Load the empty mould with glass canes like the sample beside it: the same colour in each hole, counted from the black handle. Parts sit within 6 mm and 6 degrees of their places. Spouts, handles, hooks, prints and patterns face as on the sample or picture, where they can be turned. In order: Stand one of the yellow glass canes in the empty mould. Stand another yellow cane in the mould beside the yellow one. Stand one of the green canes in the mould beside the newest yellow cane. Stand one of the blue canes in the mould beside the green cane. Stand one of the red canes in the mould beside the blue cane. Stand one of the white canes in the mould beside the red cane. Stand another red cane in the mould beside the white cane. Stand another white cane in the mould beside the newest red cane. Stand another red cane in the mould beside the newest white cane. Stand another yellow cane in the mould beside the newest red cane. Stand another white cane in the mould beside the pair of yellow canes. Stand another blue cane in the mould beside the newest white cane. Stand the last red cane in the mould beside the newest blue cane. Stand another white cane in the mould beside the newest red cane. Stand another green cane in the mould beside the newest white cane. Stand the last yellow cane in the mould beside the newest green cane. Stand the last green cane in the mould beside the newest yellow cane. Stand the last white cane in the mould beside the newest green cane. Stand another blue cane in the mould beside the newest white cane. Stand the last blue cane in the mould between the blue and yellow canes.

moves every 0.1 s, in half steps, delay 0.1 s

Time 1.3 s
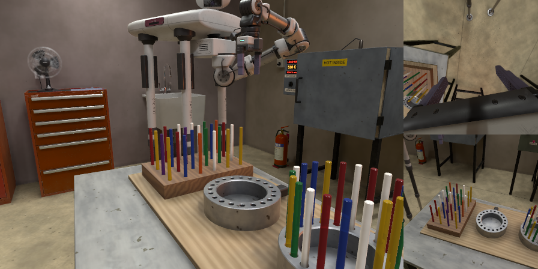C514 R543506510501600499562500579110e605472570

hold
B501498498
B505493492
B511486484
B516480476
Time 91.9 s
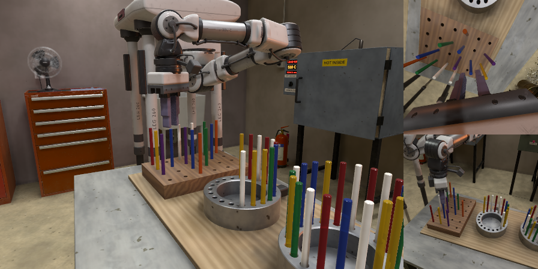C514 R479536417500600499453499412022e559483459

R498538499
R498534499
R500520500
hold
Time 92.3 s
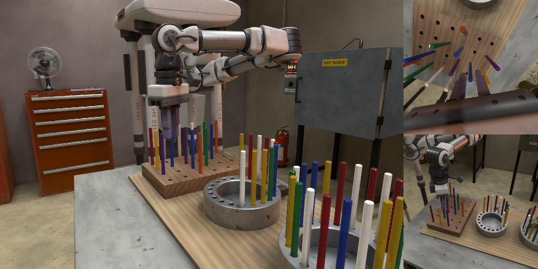C514 R479543417500600499453499412022e559486458

hold
R500500500500500500478
hold
hold
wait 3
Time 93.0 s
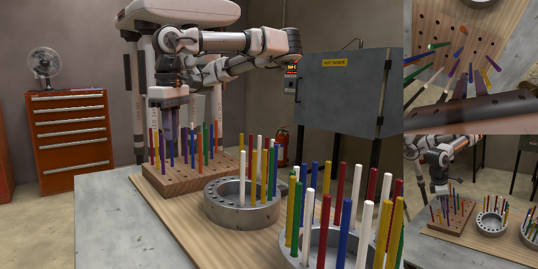C514 R479543417500600499453499412008e559486458

R500496500
R500482500
R500464500
R500436500
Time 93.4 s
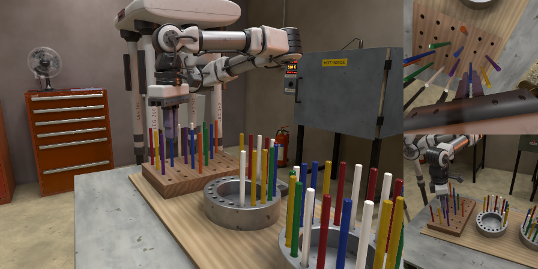C514 R479540416500600499453499412007e559484458

R503414495e490464506
R519420469e492476503
R535444439
R548474417
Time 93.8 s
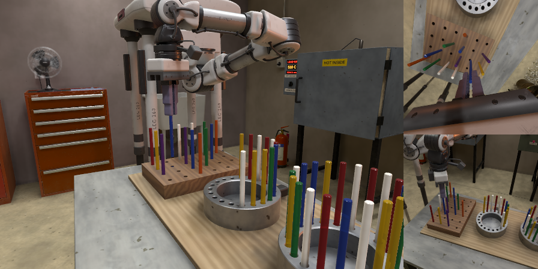C514 R481524412500600499453499412007e558479459

R554494408
R558504406
R557506403
R557506403
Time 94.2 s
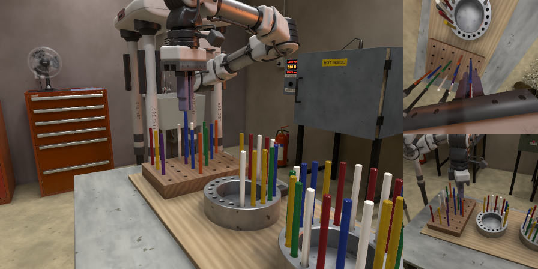C514 R493523393499600500453500412007e555481455

R557506403
R559508404
R556508405
R547516418496500498500
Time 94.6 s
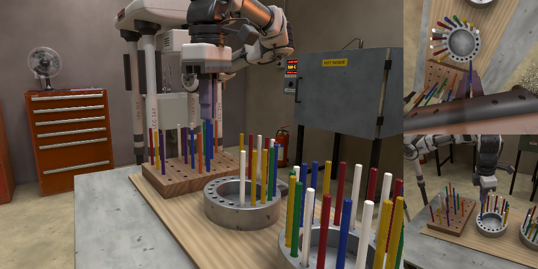C514 R505524372499600500453500412007e548483448

R536528437
R522532462
R508528484
R502516496
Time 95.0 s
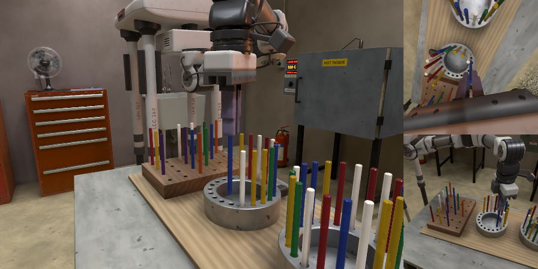C514 R512529361500600499453499412007e544487444

hold
hold
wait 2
R500506500
R500512500
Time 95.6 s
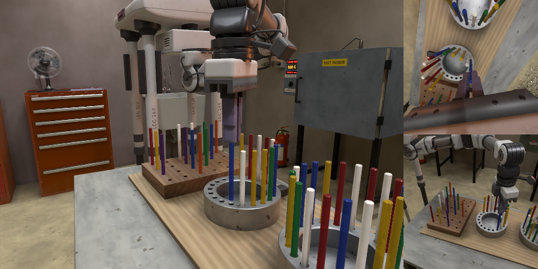C514 R512530361500600499453499412007e544487444

R502518501
R500520500
R500528500
R500534500
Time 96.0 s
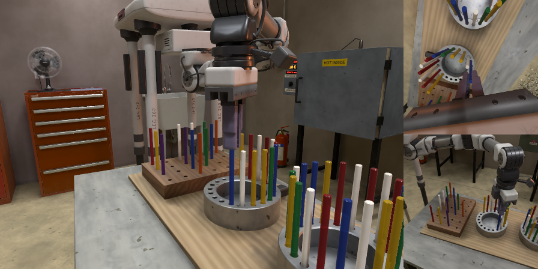C514 R512534361500600499453499412007e545489444

R500532500e504522495
R500524500
R499512502
R500504500
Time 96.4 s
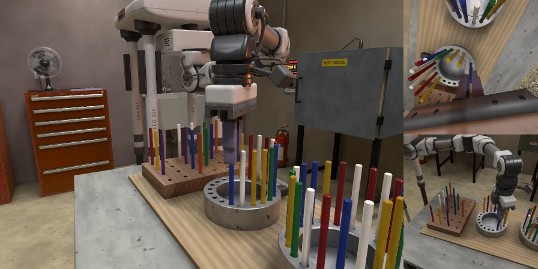C514 R512540361500600499453499412007e546493444

hold
hold
R500502500500500500515
hold
hold
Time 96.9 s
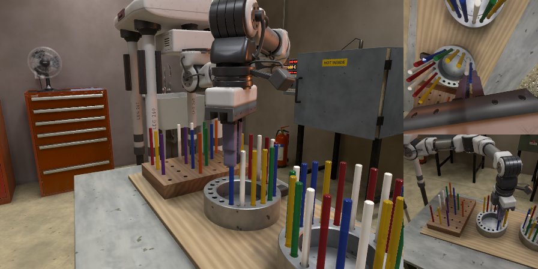C514 R512540361500600499453499412007e546493444

hold
R500500500
hold
R500496500
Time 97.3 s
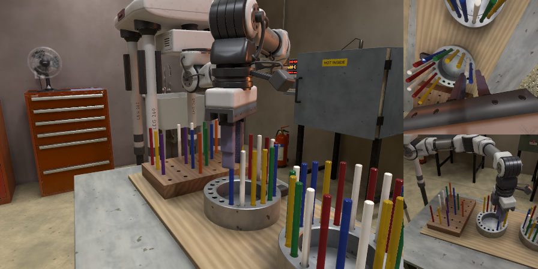C514 R512541361500600499453499412022e546493444

R500484500
R500466500
R497438501
R492420507
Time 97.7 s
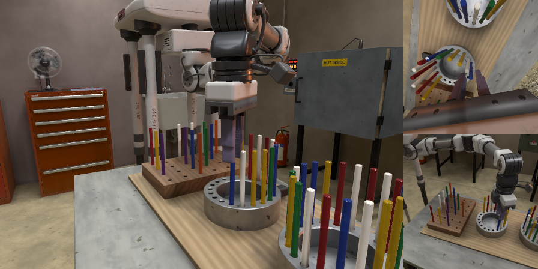C514 R512536361500600499453499412022e545489444

R473432534500504500500
R452460564500506500500
R440488580501510498500
R434504584502512501500
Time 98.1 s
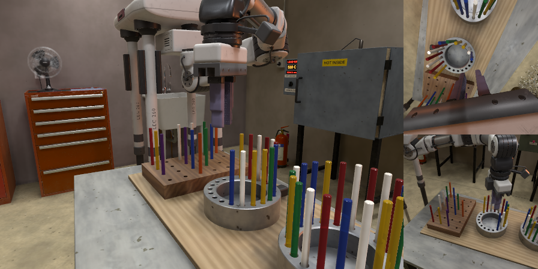C514 R505523370500600498450499413022e548483449

R434510584502514501500
R433510586502514501500e519504516
R433510586502514501500
R433512586502514501500
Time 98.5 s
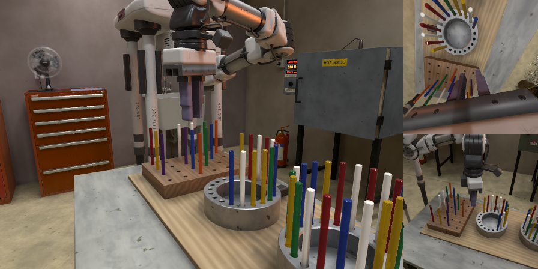C514 R490525388500600499442499419022e553483452

R433512586502514501500
R433510586500514500500
R433510586502514501500
R435512582502514501500e488502488
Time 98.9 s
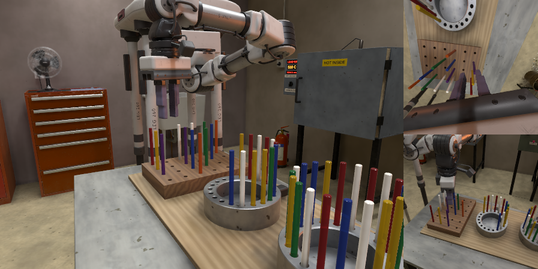C514 R476527406501600498433499425022e552481453

R445520569502512501500
R460530552502508501500
R477532529
R490526511
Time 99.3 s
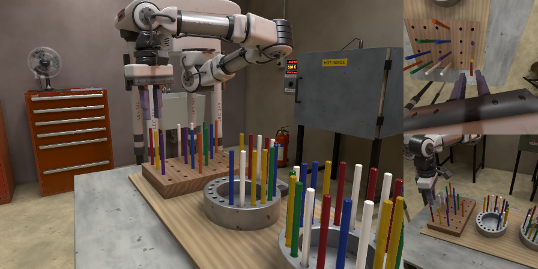C514 R466532420500600499428500431022e550482450

R498516504
hold
hold
hold
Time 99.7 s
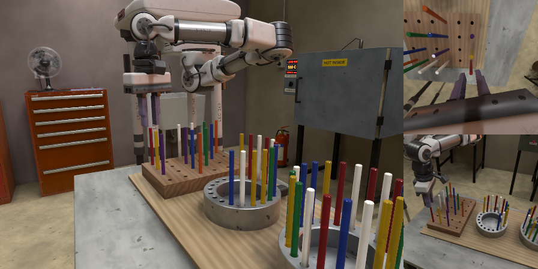C514 R465535420500600499428500431022e550483450

hold
R498516499
R498532499
R500538500
R500532500
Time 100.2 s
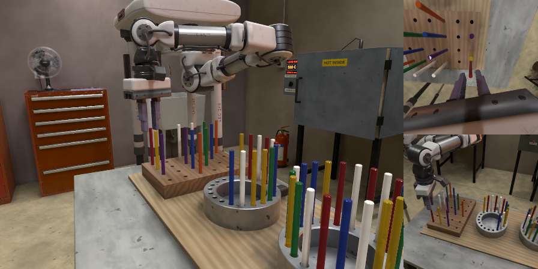C514 R465540420500600500428500431022e550485449

R500520500
hold
hold
R500498500500500500478
hold
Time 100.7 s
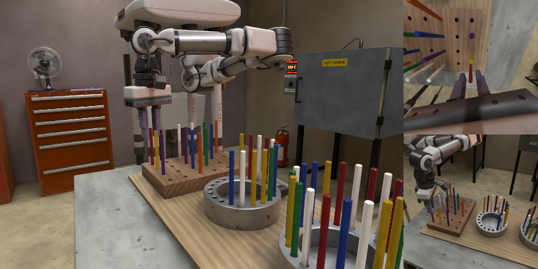C514 R465543420500600499428500431022e551487449

R500500500
hold
hold
hold
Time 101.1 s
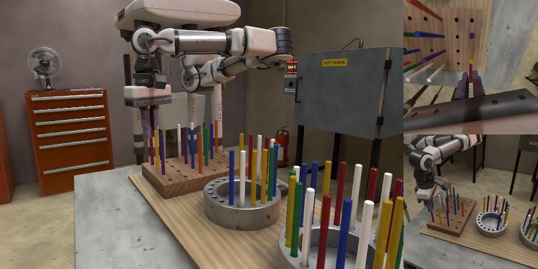C514 R465543420500600499428500431007e551487449

R500498500
R500484500
R500466500
R500440500
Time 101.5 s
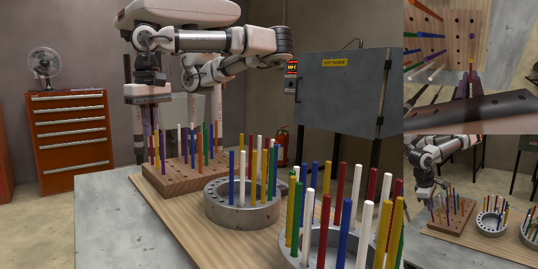C514 R465539420500600500428500431007e550485450

R500416500e494466508
R501402498e491462509
R502398496e489462508
R510400487
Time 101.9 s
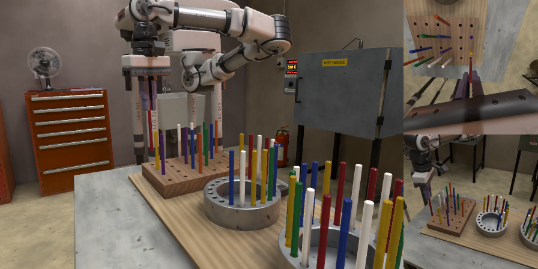C514 R465520420500600499428499430007e549477452

R522408473
R537434449
R553460430
R561488418
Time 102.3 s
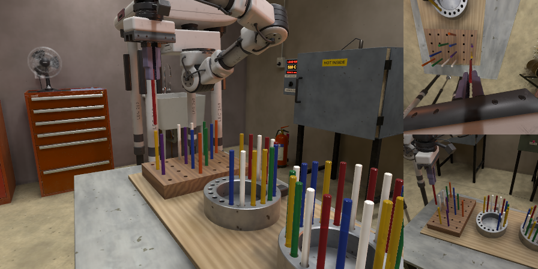C514 R473504410500600500428500431007e548472453

R563506417498500499500
R562518416e505526489
R562526416
R562530416
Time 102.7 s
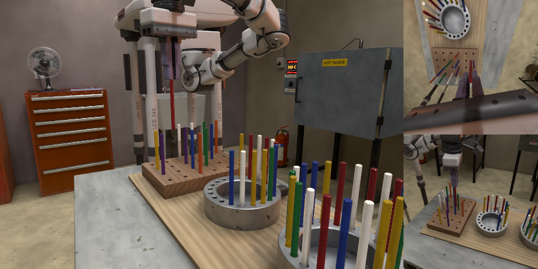C514 R486507392500600500428500431007e548477451

R561532418
R561532418
R560536420
R556548425
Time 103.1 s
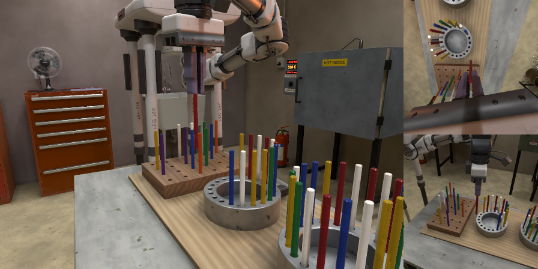C514 R500513375500600500428500430007e546481448

R548558432
R535562450
R521562470
R509550485
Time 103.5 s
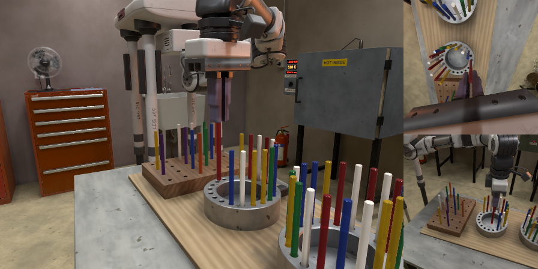C514 R507526364500600500428500430007e544487444

R503532495
R500516500
R500506500
hold
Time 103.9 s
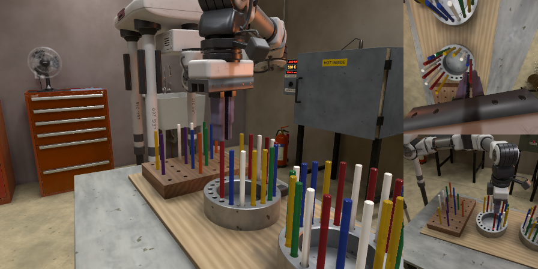C514 R508530364500600499428500431007e545489444

hold
hold
R500506500
R498512499
R498516499
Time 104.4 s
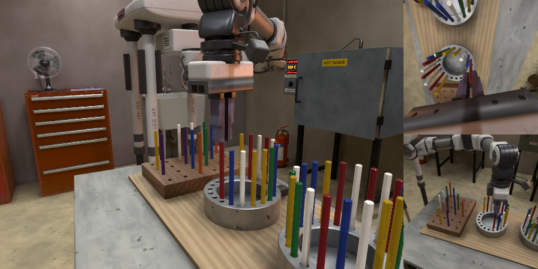C514 R508532364500600499428500430007e545490444

R500520500
R500528500
R499534502
R499532502
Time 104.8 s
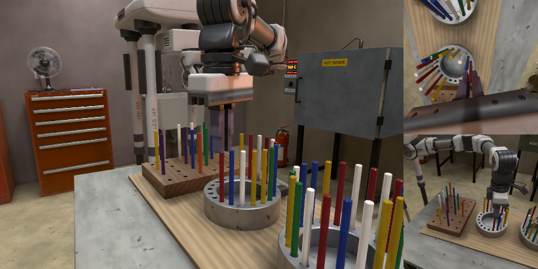C514 R508537364500600499428500431007e546493444

R500524500
R500514500
hold
R500502500
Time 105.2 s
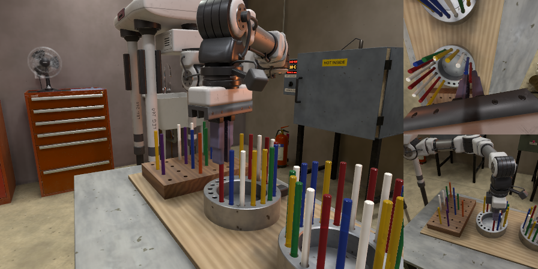C514 R508540364500600499428500430007e547494444

hold
R500502500500500500515
hold
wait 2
R500498500
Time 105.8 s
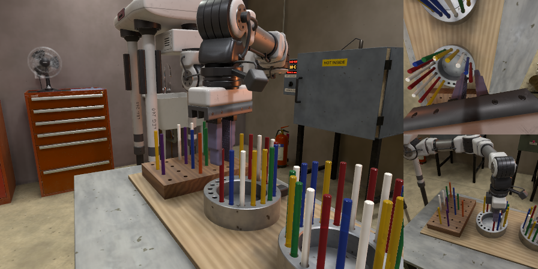C514 R508541364500600499428500430022e547494444

R500484500
R500466500
R499440502
R496422509500502500500
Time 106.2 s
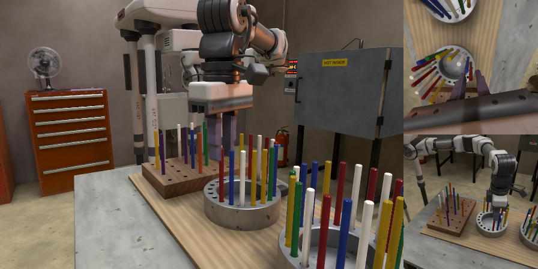C514 R508536364500600499428500430022e546491444

R485426537500504500500e508470515
R476442566500506500500
R469470585500510500500
R466492595500512500500
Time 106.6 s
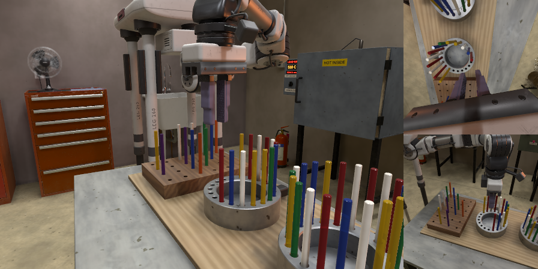C514 R504522373500600499426499433022e551485450

R465508598502514501500e540478546
R465516598502514501500e536476546
R463518597502514501500
R462516599502514501500
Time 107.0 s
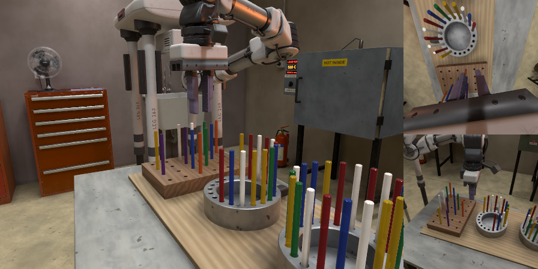C514 R496523394501600498419500441022e559482459

R465516598502514501500
R465516598502514501500
R463516597502514501500
R465520594502514501500
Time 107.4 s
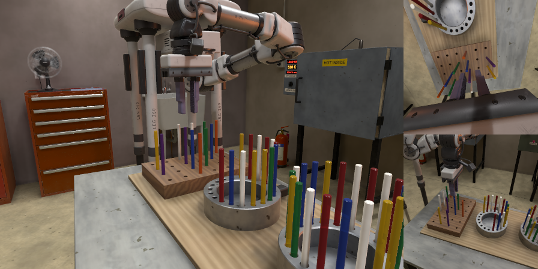C514 R489526415501600498413500450022e563481465

R470526577502512501500e512512508
R477534558502508501500e508518502
R486534533
R496526514
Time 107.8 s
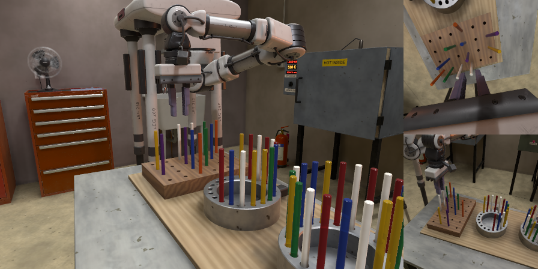C514 R483533429501600499410500456022e565484466

R498514504
hold
hold
hold
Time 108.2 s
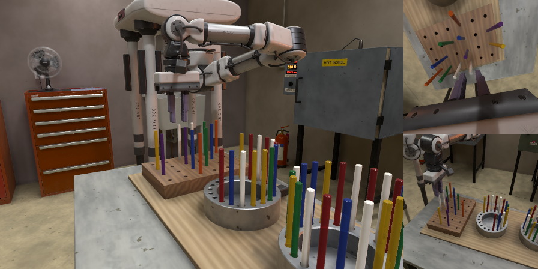C514 R482535430500600499410500456022e565484466

hold
R501516498
R501534498
R500540500
R500532500
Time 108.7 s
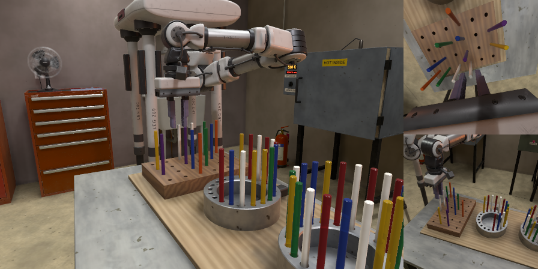C514 R483541430500600499410500456022e566487465

R500518500
R500506500
hold
R500500500500500500478
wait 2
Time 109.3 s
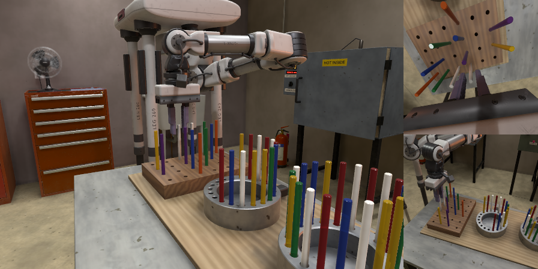C514 R483543430500600499410500456022e566488465

hold
hold
hold
R500498500
R500482500
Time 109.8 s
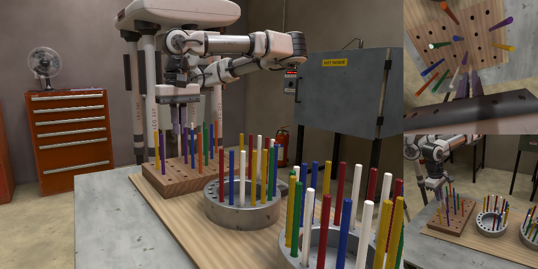C514 R483543430500600499410500456007e566488465

R500462500
R500434500
R502408501e492464507
R502394501e488460506
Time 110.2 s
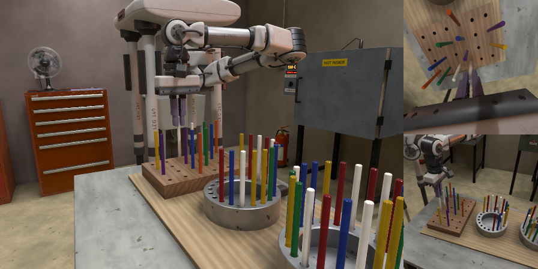C514 R483532430500600499410500456007e565482466

R502392496
R505394485
R512402466
R521436437
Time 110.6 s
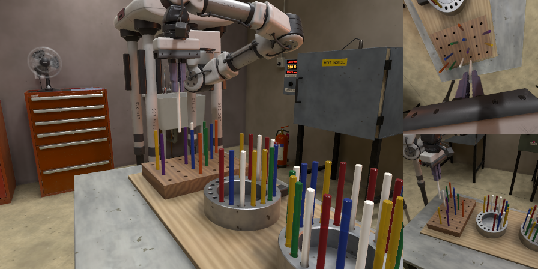C514 R484509428500600499410500456007e561472467

R531472411
R535506397e484520468
R535528397
R534542399
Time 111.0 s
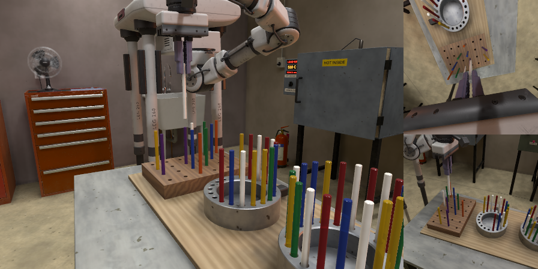C514 R490505409500600500410500456007e557475461

R536546400
R534550401
R533550403
R535550404
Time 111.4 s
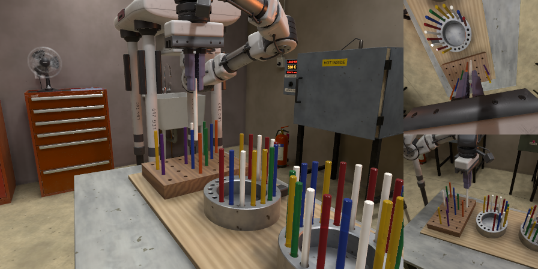C514 R497514388500600500410500456007e553481454

R534552405
R527554420
R519554441
R512546466
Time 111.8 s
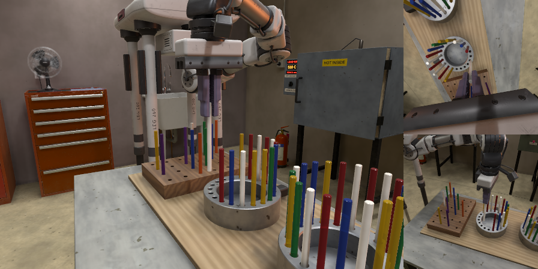C514 R504524370500600500410500456007e547486446

R504536486
R501518498
hold
hold
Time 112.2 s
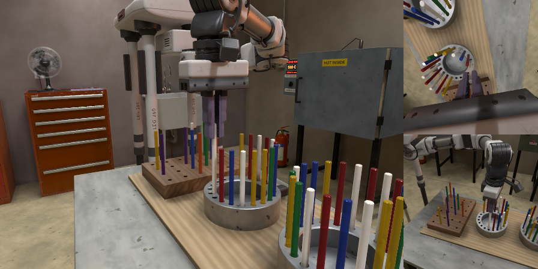C514 R505530368500600499410500456007e547489446

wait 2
R501506498
R501512498
R501518498
R500522500
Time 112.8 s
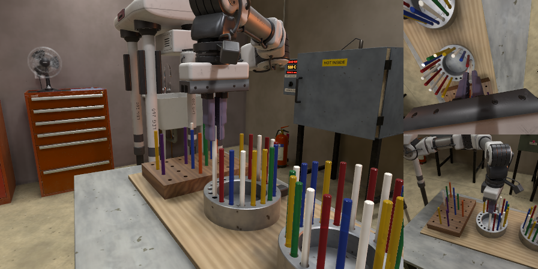C514 R505532367500600499410500456007e547490446

R500528500
R500532500
R500530500
R500526500
